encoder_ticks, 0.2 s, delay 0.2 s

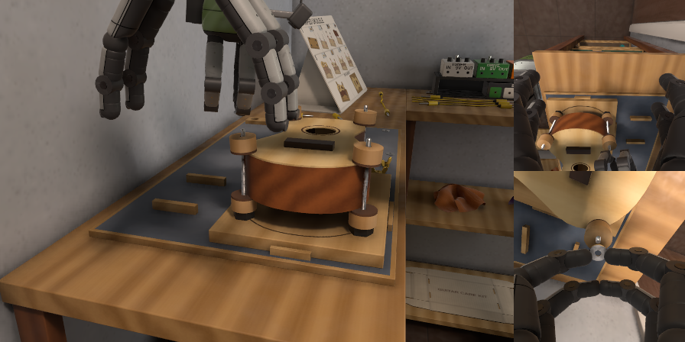R joints -44 41 23 37 138 118 71, 525 219 170, 9 4 -100, -39 92 0, 11, tips 18 -14 131, 18 13 131, -18 6 130, -18 -6 130. L joints 26 -5 72 50 71 -160 -136, 478 396 220, 0 0 -100, 100 0 0, 126, tips 18 71 147, 18 -71 147, -18 -71 147, -18 71 147. Torso joints 779. Base. Camera 324 726 293, 28 -90 -34, -95 -30 0
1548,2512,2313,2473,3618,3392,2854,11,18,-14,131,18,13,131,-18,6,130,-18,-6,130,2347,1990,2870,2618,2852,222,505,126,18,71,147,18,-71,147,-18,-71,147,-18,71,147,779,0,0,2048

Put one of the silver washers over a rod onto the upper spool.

1548,2508,2300,2478,3630,3372,2866,0,18,-10,129,18,7,128,-18,3,128,-18,-3,128,2348,1991,2869,2617,2852,223,505,126,18,71,147,18,-71,147,-18,-71,147,-18,70,147,779,0,0,2048
